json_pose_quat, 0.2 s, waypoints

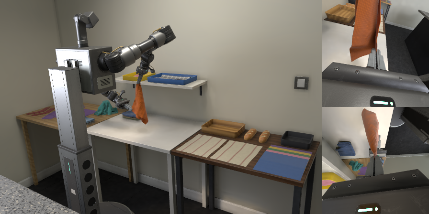R 461 -52 1211, -13 40 -91, -95 -31 0, 2. L 418 6 1001, 5 -92 -39, -100 -5 0, 2. Base. Camera -1066 -1552 1645, 73 62 -29, 63 -77 -6
{"right": {"position": [0.461, -0.052, 1.211], "rotation": [0.127, -0.791, 0.572, 0.175], "gripper": 0.002}, "left": {"position": [0.418, 0.006, 1.001], "rotation": [0.380, 0.606, -0.574, 0.399], "gripper": 0.002}, "base": [0.000, 0.000, 0.000]}

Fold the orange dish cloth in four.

{"right": {"position": [0.461, -0.053, 1.211], "rotation": [0.128, -0.787, 0.577, 0.174], "gripper": 0.000}, "left": {"gripper": 0.000}}
